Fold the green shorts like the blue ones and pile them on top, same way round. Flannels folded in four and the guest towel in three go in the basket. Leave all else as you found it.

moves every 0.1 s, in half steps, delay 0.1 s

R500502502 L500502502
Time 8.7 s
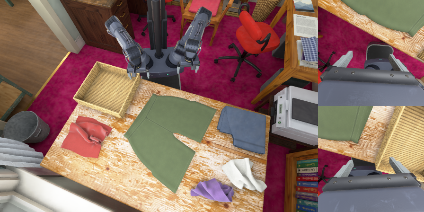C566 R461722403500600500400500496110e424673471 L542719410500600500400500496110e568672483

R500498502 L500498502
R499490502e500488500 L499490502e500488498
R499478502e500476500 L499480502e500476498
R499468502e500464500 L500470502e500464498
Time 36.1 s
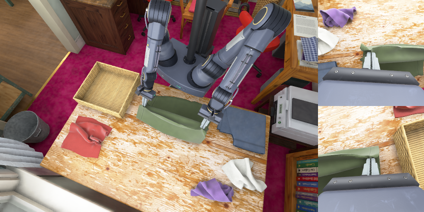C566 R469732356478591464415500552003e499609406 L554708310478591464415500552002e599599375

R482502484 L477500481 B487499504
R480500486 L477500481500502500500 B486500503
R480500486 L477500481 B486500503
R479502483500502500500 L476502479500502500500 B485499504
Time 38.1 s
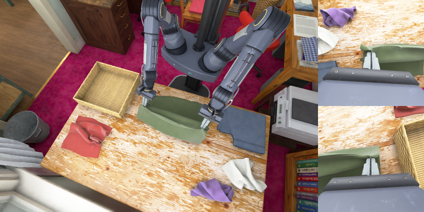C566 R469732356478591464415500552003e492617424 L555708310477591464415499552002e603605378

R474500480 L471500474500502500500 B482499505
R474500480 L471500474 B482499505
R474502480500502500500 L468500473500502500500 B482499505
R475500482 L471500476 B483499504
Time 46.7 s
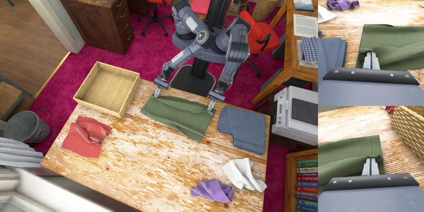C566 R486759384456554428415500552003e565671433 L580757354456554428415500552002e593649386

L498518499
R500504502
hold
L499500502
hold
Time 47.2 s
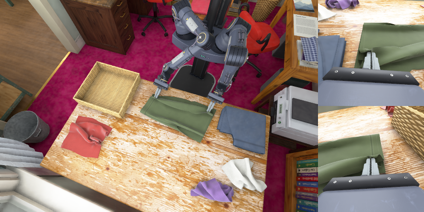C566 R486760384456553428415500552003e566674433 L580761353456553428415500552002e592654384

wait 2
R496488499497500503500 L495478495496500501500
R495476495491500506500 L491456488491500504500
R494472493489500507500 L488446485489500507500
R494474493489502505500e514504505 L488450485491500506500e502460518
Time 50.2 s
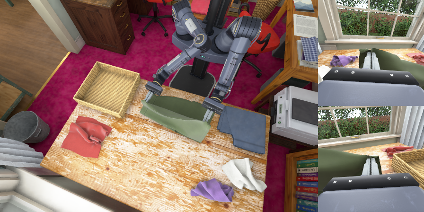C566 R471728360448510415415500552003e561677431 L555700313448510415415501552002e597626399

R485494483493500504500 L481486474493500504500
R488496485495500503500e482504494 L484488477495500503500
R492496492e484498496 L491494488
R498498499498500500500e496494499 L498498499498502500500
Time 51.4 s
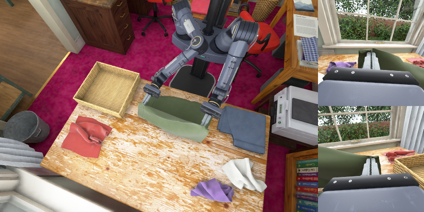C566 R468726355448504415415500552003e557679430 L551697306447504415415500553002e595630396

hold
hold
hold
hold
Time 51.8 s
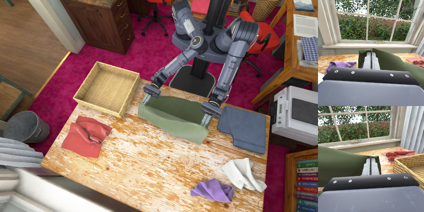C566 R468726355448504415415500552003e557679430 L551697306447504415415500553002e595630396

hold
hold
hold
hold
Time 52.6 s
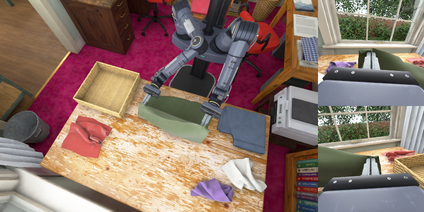C566 R468726355448504415415500552003e557679430 L551697306447504415415500553002e595630396

hold
hold
hold
hold
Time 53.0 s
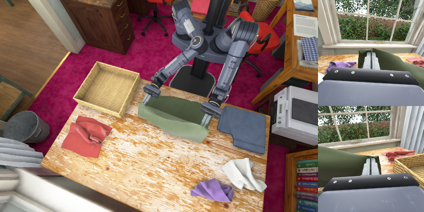C566 R468726355448504415415500552003e557679430 L551697306447504415415500553002e595630396

hold
hold
R507502513 L511504520
R515504525 L521508536
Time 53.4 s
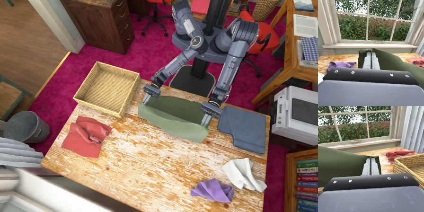C566 R468726355448504415415500552003e557679430 L551697307447504415415500553002e595630396

R518506531e511484503 L527514543498498500500
R518508531e502476501 L525518543
R515510527498502500500e502482501 L522520540
R515510527e511494503 L525522541
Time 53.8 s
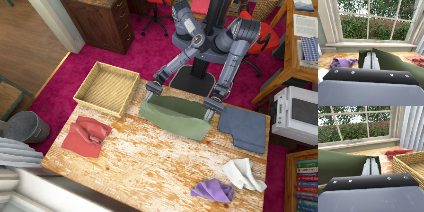C566 R472727361448504415415500552003e559676431 L556701315448503414414500552002e597628397

R515512525 L527526541
R515514525 L525532543
R513518526 L523540542
R513518526e500496500 L523542542
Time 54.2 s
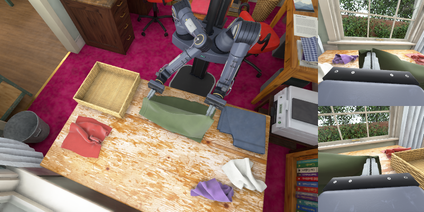C566 R475730366447503415415500553003e562676432 L562706324448503415414500552002e597629396

R513520526e491488498 L525546541
R512518522e493490498 L523546542e487532483
R512520522502498500500 L522548540502500500500e487534483
R512518522503500497500 L522546538
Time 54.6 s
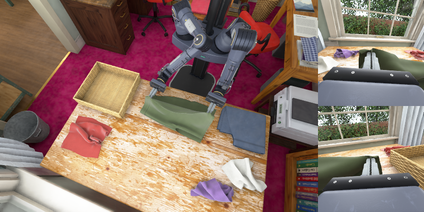C566 R478734371448504415415500552003e562676432 L567717333448504415414500552002e595638391

R512522522505500497500 L521550536502500500500
R511520518505500497500 L519550536501500498500
R509522518505500497500 L519552534501500498500
R508520516505500497500 L516548531502500500500
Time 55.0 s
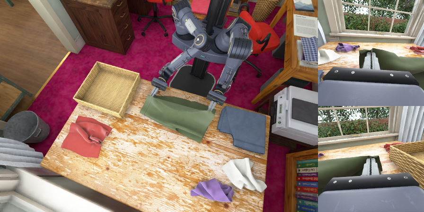C566 R480738375448508415415500552003e563676432 L571726339448506415414500552002e594645388

R505512511 L511530520502500500500
R501504506 L504510509
hold
hold
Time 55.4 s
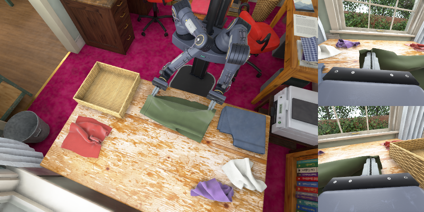C566 R481740376448510415415500552003e564676432 L573731342448507415414500552002e594651385

hold
hold
hold
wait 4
R495494495498500500500 L491484488
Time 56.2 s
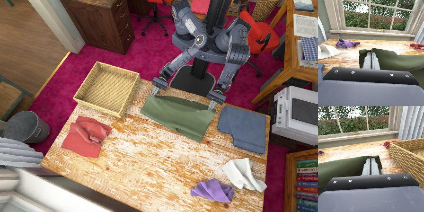C566 R481740376448510415415500552003e564676432 L573731342448507415414500552002e594651385

R491488488 L482466476498502500500
R486486485498500500500 L478458469
R485484483496500501500 L477458467497500503500
R487484481496500501500 L477462465
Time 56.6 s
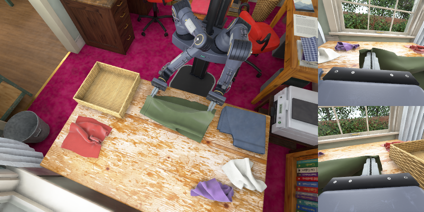C566 R479738374448509415415500552003e562675432 L570726338448506415415500552002e594645387

R487486481496500501500 L474466463498500500500
R485488481 L474470461498502500500
R485488481496500501500 L474472461
R486488479497500503500e493500498 L471474460e493480514
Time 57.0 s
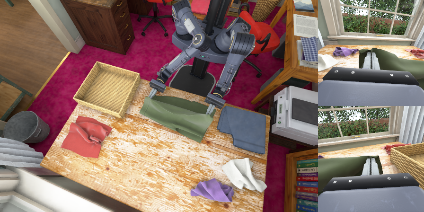C566 R476735369448507415415500552003e559674431 L565718329448504415415500552002e595639390

R484488477e489502497 L471476458
R482488478498500500500e487498497 L470478454
R484490479496500501500 L471482458
R493494487 L482488476
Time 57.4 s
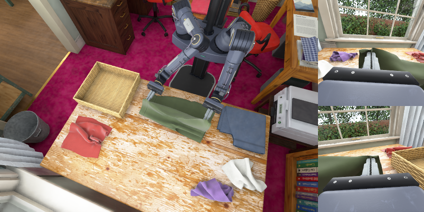C566 R473732364448505415415500552003e557675430 L559713319447504415415500553002e594637392

R497496497
hold
hold
hold
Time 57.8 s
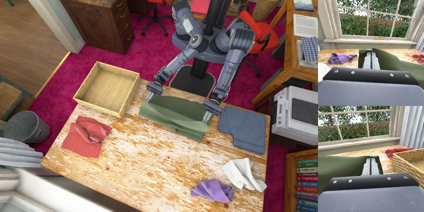C566 R472731362448503415415500552003e556675430 L557712316447504415415500553002e594637392

hold
hold
L501502504
hold
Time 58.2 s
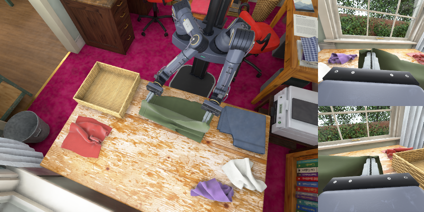C566 R472731362448503415415500552003e556675430 L557712316447504415415500553002e594637392

hold
L499500502
R499500502
hold
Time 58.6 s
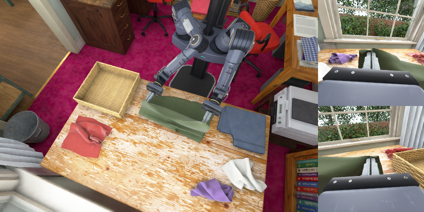C566 R472731362448503415415500552003e556675430 L557712316447504415415500553002e594637392

hold
hold
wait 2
R497492497 L497474495
R493484489 L490450486
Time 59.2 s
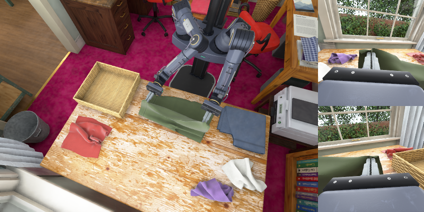C566 R472731362448503415415500552003e556675430 L557712316447504415415500553002e593637392

R488482486 L487444481500498500500
R488486486 L484456479
R488488485 L481464474
R487490481 L480474470
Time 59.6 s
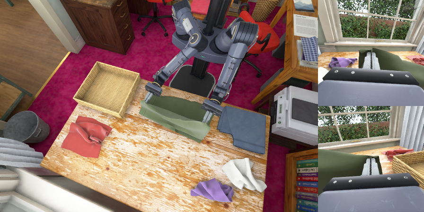C566 R470728359448503415415500552003e554673430 L554702312448504415415500552002e595630396

R483492475 L476480463
R481492472500500500500 L473486459
R481494474 L474490461
R487496481 L480494470
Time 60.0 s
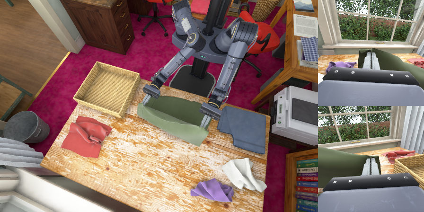C566 R467726353448503415415500552003e550672429 L549697303448504415415500552002e595631396

R495500495 L491498488
R504502507 L504502507
R513506519500500500500 L513508526
R517508527e521502503 L519512534
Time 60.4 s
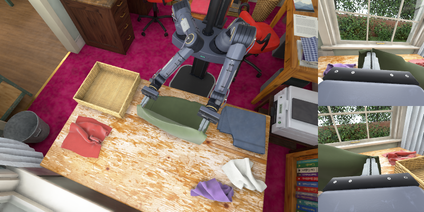C566 R465725351448504415415500552003e549672429 L547697300448504415415500552002e594633395

R519510532 L525518541
R519510534 L528522545
R519512534 L526524545e499498502
R516510531 L523524542
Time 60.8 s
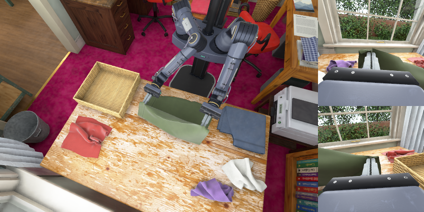C566 R469727357448504415415500552003e553673429 L552700308448504415414500552002e595631395

R515512527 L520526538
R513514526 L522530538
R514516523 L522532538
R512514524 L521534536
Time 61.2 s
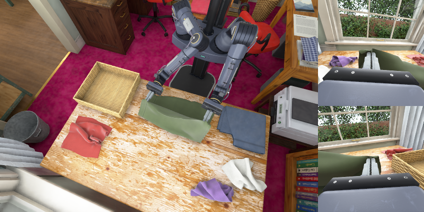C566 R473729363448504415415500552003e557673430 L557706316448504415415500552002e595632395

R512516524 L521536536
R512516522 L521538536
R512518522e513512503 L519538536
R511516520502500500500e516508504 L519538534
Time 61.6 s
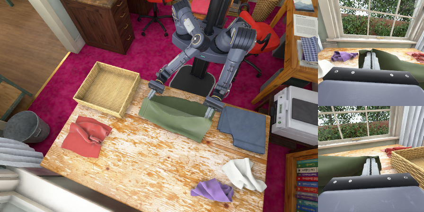C566 R475733367448504415415500552003e559675431 L562713323448504415414500552002e595636392

R511516520503500497500 L519540534502500500500
R511516520503500497500 L519538532
R509516520503500497500 L517538533501500498500
R509518518503500497500 L516538531
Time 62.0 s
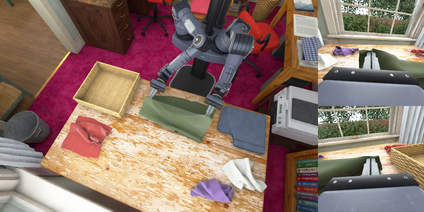C566 R478736371448506415415500552003e561676431 L566722330448505415414500552002e594642389

R509518518505500497500 L519542532501500498500
R508516516 L518538529
R505510511501500498500 L509524518
hold
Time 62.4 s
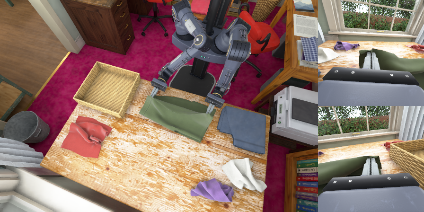C566 R480739375448510415415500552003e562676432 L569730336448507415414500552002e593649386

L499500502
hold
hold
hold
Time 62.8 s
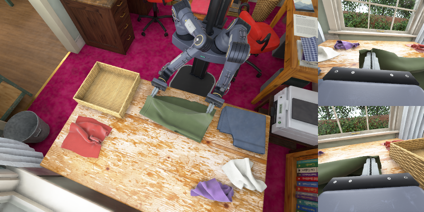C566 R480740375448511415415500552003e562676432 L570731337448507415414500552002e593650386

hold
hold
hold
R504510509505502497500 L510516516502500500500e491508498
R508520516513502493500 L518534531506500499500e496522491
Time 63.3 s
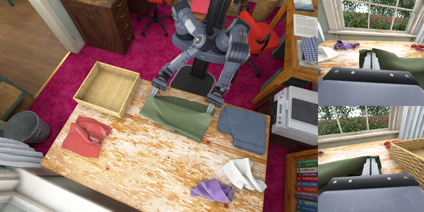C566 R480740375448511415415500552003e562676432 L570731337448507415414500552002e593650386

R511526520515500492500 L522542538e497530488
R511524518513500493500 L521538534503502497500
R505516513509500494500 L514524523
R501506506503500497500
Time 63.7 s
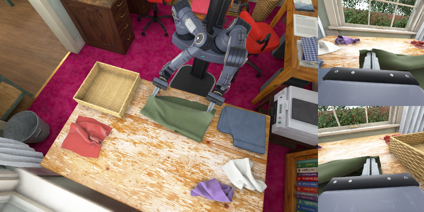C566 R482744378449521417415500552003e563674432 L574738343448510415415500552002e592656384

hold
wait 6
R500500502500500500527 L500500502500500500528
hold
hold
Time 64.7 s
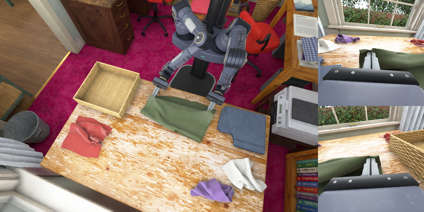C566 R482745378449523417415500552003e563673432 L574739344448511415415500552002e592657384

hold
hold
hold
hold
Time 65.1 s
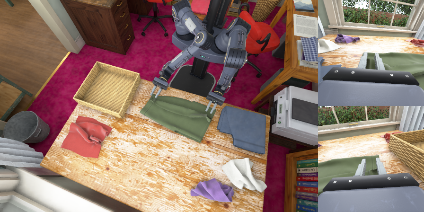C566 R482745378449523417415500552030e563673432 L575739344448511415415500552029e592657384

hold
R501500506 L501500506
R517494535501500498500 L518498529505500497500
R536486567505500497500e539470517 L537496557511500493500
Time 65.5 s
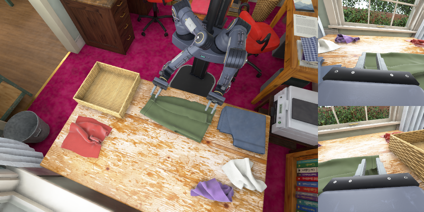C566 R482745379449523417415500552030e563673432 L575739344448511415415500552030e592657384

R547476579507500496500 L542488568513500493500
R545474573507500496500 L539486564513498493500
R538472561509500494500 L529482557512498491500
R533472547512500491500 L519482549516500490500
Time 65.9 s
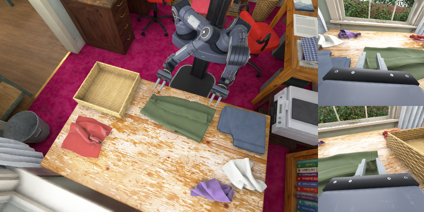C566 R491740393450528418415500552030e571665436 L583737357449521416415499552030e595652384

R533468541516500490500 L513474542520500489500
R532462535518500489500e513408542 L511468536519500487500
R526458529518500489500e502398549 L508462533521500486500
R522458521517500487500e491396554 L505460528521500486500e522384579
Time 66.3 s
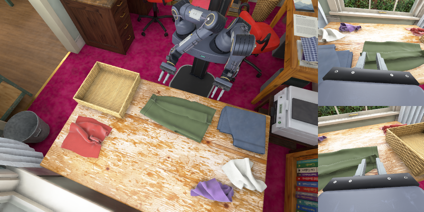C566 R498733402452540422415500552030e575649443 L586731366452536420414500552030e596638390

R514472513512500491500 L503472520515500492500e518418562
R503490505 L501490510505500497500e509466527
hold
hold
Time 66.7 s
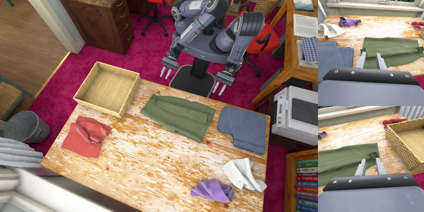C566 R501727405455550426415500552030e573635450 L587725369454547425414500552030e599623401

R495516472513500493513 L473518476513500493512
R490530445525500485526 L447534454525500483525
R483536432531500482500 L434538442532500480500
R484536436530500480539 L437538448534500479538
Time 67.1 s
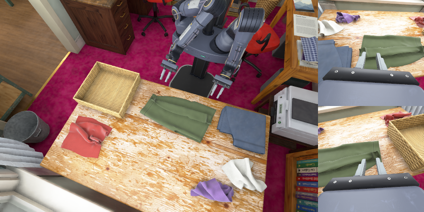C566 R500730398458559431415500552030e567631450 L582729364457556429415500552030e597619405

R489534441530500480500 L445536454532500480500
R490534445531500482536 L448538457532500480535
R489534447532500481500 L450540459532500480500
R490534453531500482520 L456538464532500480519
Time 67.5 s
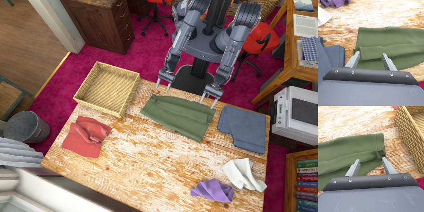C566 R498737385467578447415500552074e546626446 L569737353466577445415500552075e594618408

R489534455530500480500 L459536467532500480500
R492536459530500480512 L463538468532500480513
R490536461530500480500 L466538471532502480500
R493536465528500481504 L469536475532502480503
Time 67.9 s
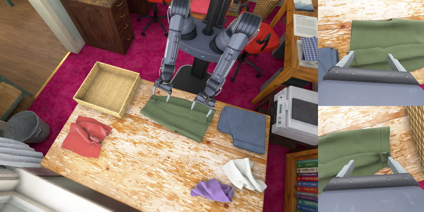C566 R495745374479592466415499552106e523632443 L560745344479591465415500552107e596625399

R493536465527500483500 L469536477529500482500
R494536467523500486500 L470536479523500486500
R494538467521500486500 L470538479521500486500
R493538471519500487500 L474540480519500487500
